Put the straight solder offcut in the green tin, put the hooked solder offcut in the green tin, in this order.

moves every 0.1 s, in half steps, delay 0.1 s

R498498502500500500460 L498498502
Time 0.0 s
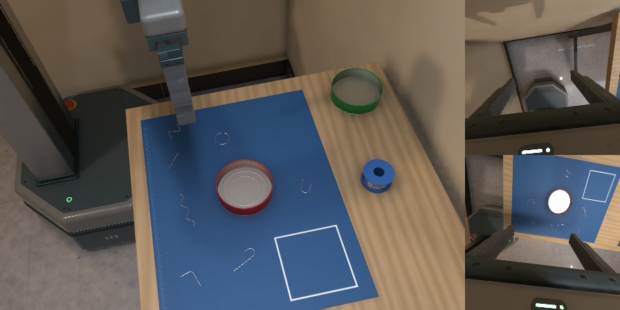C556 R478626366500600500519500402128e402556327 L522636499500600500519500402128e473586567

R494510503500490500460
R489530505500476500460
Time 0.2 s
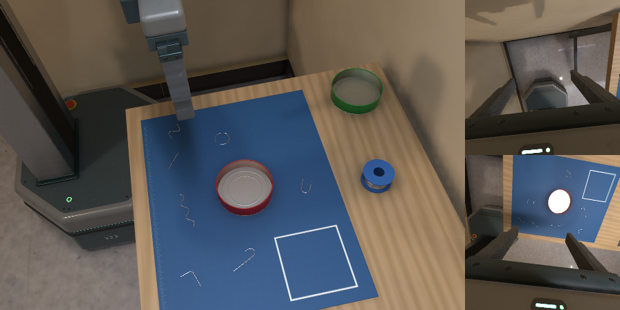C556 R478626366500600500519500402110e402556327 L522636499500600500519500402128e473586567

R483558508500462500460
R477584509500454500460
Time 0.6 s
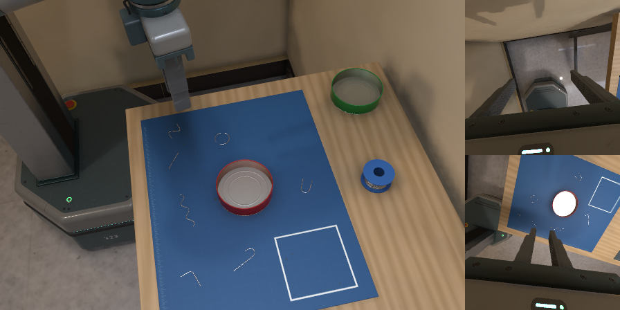C556 R476636367500600500539500408030e402562325 L522636499500600500519500402128e473586567

R470610514500448500500
R470612514500448498500
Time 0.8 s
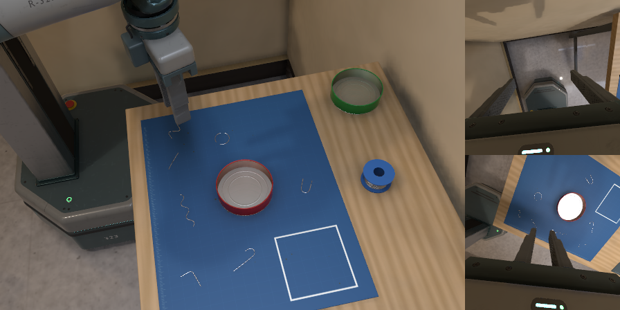C556 R474646368500600500552500414030e402565324 L522636499500600500519500402128e473586567

R470612512500448498500
R468610512500448498500
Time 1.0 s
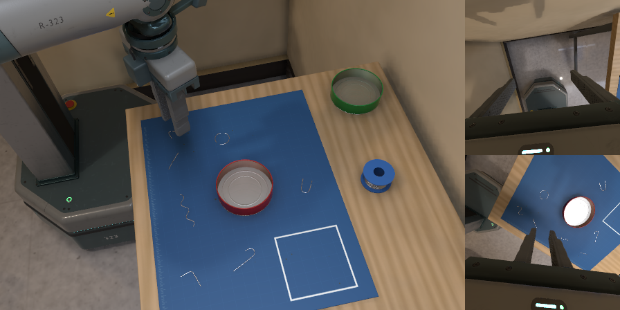C556 R472655369500600500564500423030e402568323 L522636499500600500519500402128e473586567

R470604512498450500500
R472596513498450500500
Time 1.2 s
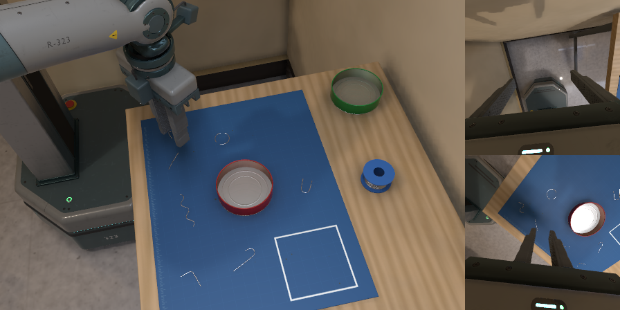C556 R469664370500600500575500433030e403570322 L522635499500600500519500402128e473586567

R476580511500452500500
R481564510500454500500
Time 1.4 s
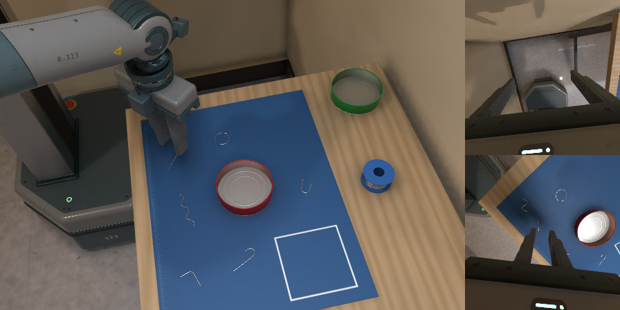C556 R468671370500600500581500442030e405573322 L522635499500600500519500402128e473586567

R485542506500464500500
hold
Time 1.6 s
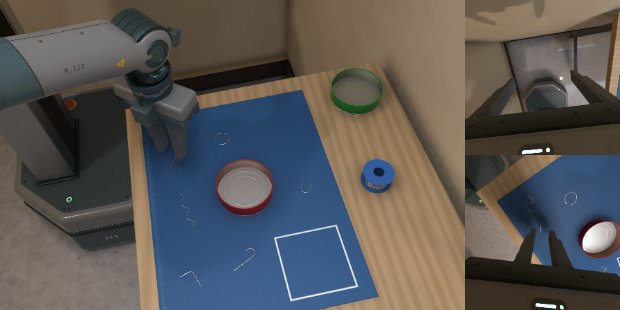C556 R466678371500600500590500456030e406575321 L522636499500600500519500402128e473586567

R496508501
R498500502
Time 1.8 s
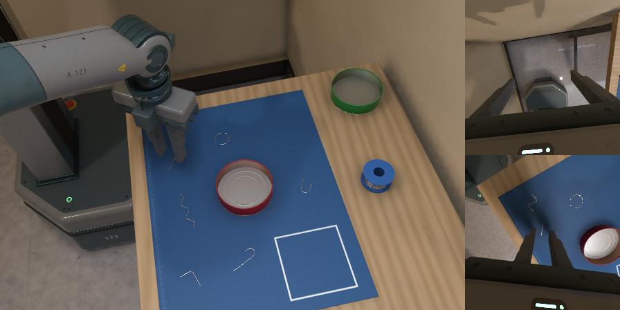C556 R465680371500600500592500461030e407576321 L522636499500600500519500402128e473586567

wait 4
R498496502
R496494501
hold
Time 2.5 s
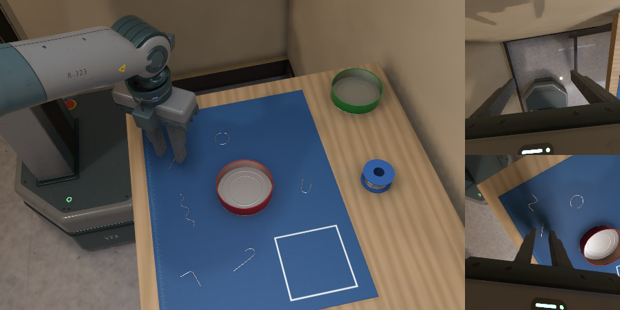C556 R465680371500600500592500461030e407576321 L522636499500600500519500402128e473586567

hold
R498498502
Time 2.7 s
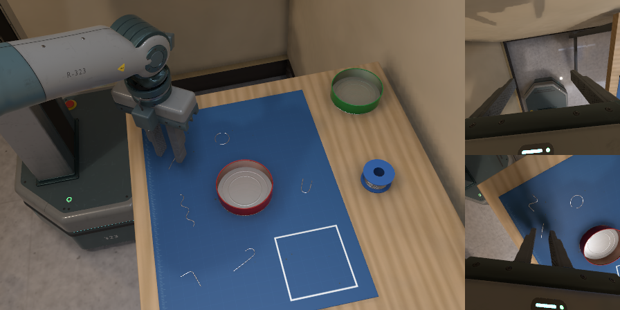C556 R465679371500600500592500461030e407575321 L522636499500600500519500402128e473586567

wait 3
R498502502
R498508502500502498500
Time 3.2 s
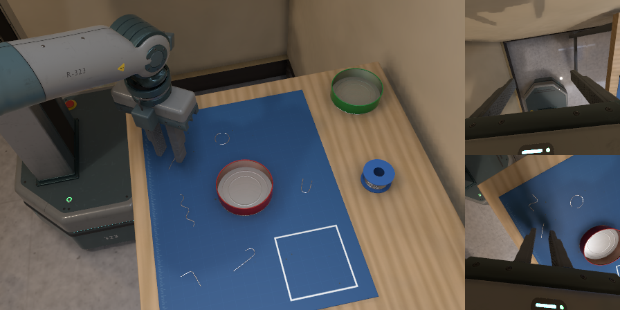C556 R465679371500600500592500461030e407575321 L522636499500600500519500402128e473586567

R500512502
R500514502
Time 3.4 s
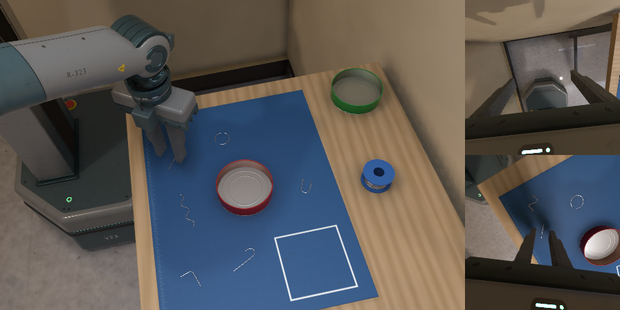C556 R465680371500600500592500461030e407576321 L522636499500600500519500402128e473586567

R500514502500502500500
R498512502
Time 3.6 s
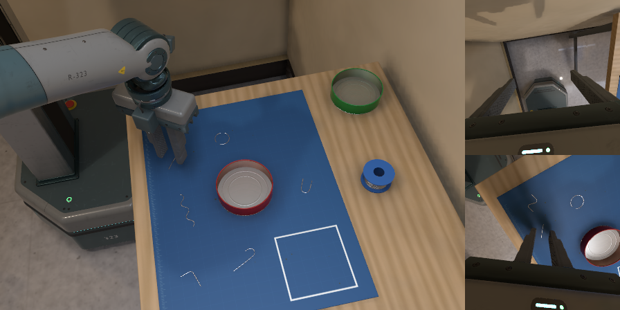C556 R465681372500600500592500461030e407576321 L522636499500600500519500402128e473586567

R498512502
R498512502
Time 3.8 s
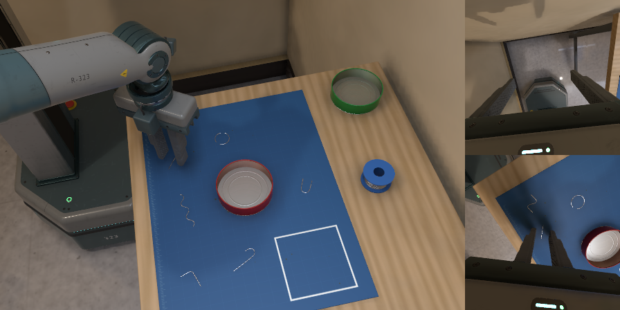C556 R465683372500600500592500460030e408577321 L522636499500600500519500402128e473586567

R498512502
R498512502
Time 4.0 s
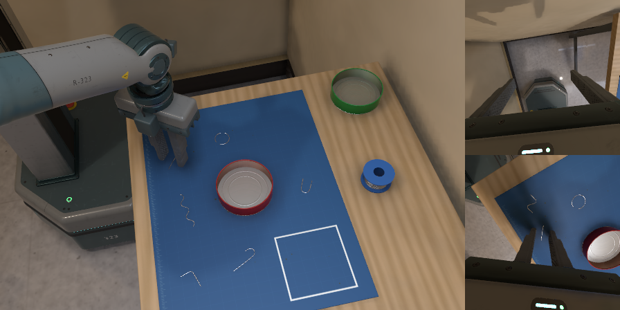C556 R465684372500600500592500460030e408578321 L522636499500600500519500402128e473586567

R498514502
R498514502
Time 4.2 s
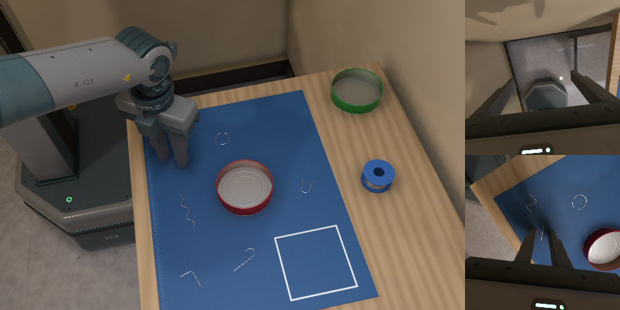C556 R465685372500600500592500460030e409579321 L522636499500600500519500402128e473586567

R498498502
hold
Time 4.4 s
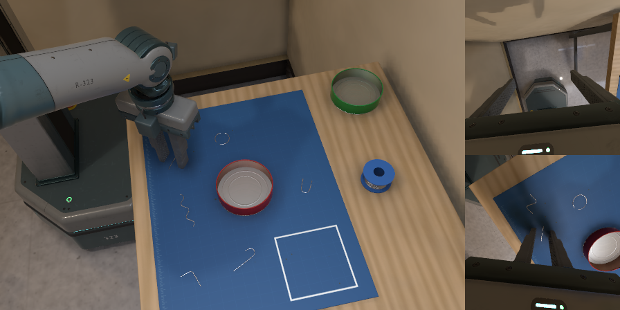C556 R465685372500600500592500460030e409579321 L522635500500600500519500402128e473586567

hold
hold
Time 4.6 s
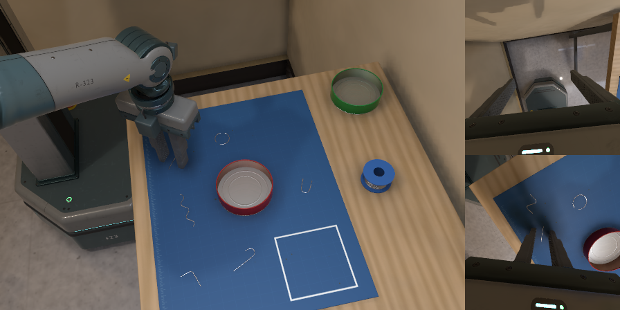C556 R465685372500600500592500460030e409579321 L522636499500600500519500402128e473587566

hold
hold
R498498500500500500470
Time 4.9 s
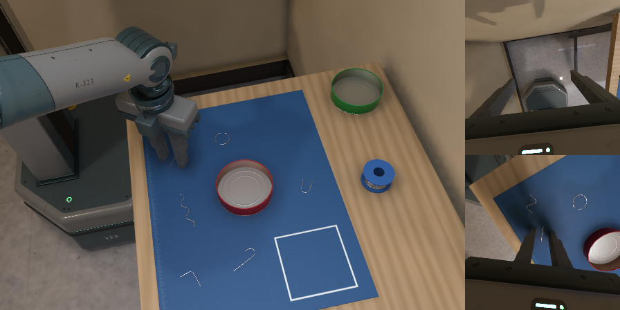C556 R465685372500600500592500460030e409579321 L522636499500600500519500402128e473586567

hold
hold
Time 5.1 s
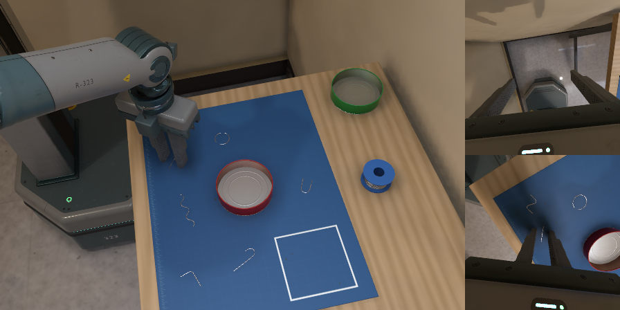C556 R465685372500600500592500460012e409579321 L522636499500600500519500402128e473586567

hold
hold
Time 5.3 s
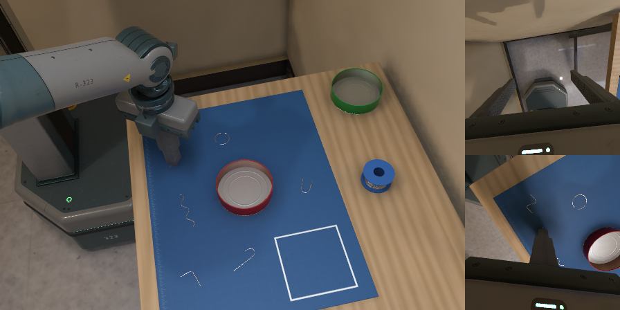C556 R465685372500600500592500460000e409578321 L522635499500600500519500402128e473586567

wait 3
R498492502
R498476502
R498454502
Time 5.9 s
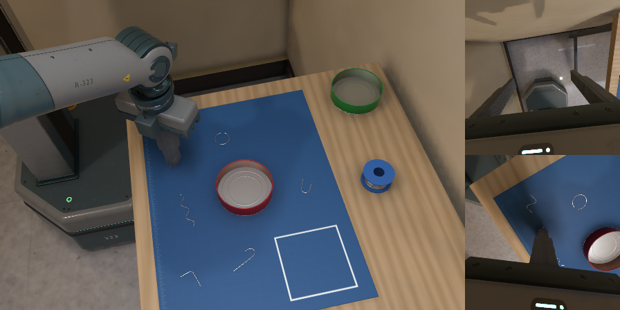C556 R465685372500600500592500460000e409578321 L522636499500600500519500402128e473586567

R498428502
R498424502
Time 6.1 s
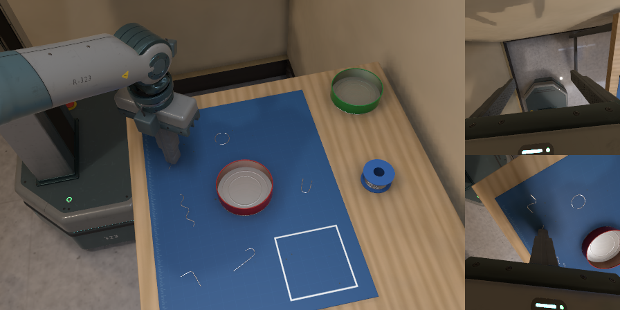C556 R465682372500600500592500460000e408577321 L522636499500600500519500402128e473586567

R498444502
hold
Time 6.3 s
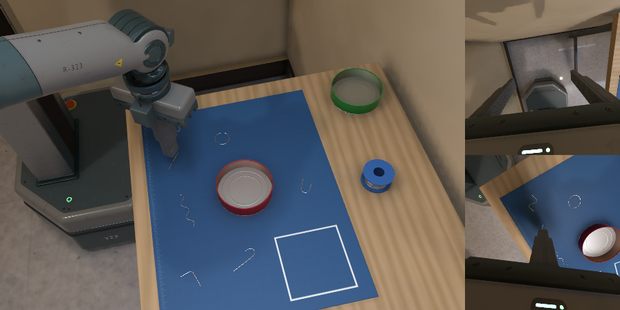C556 R465676372500600500592500460000e406573322 L522635499500600500519500402128e473586567

hold
hold
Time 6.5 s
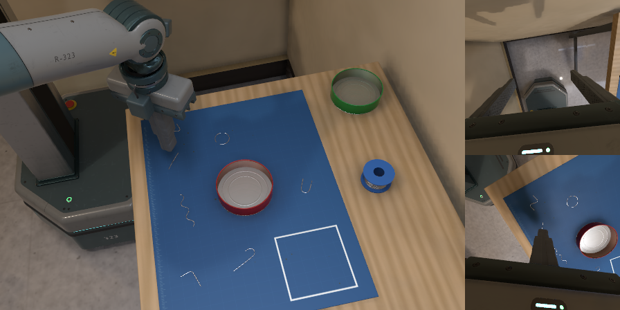C556 R465672372500600500592500460000e405571322 L522635500500600500519500402128e473586567

hold
R498498502500500498529
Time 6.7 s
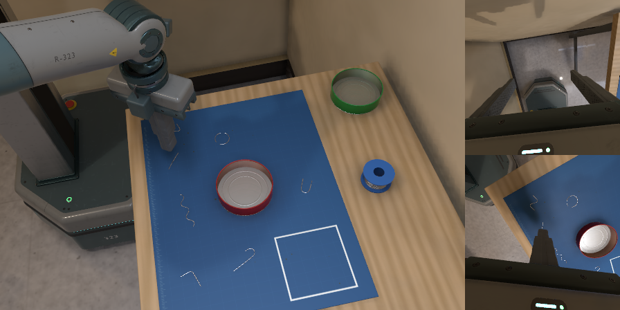C556 R465672372500600500592500460000e405571322 L522636499500600500519500402128e473586567

R498502502
R498508502
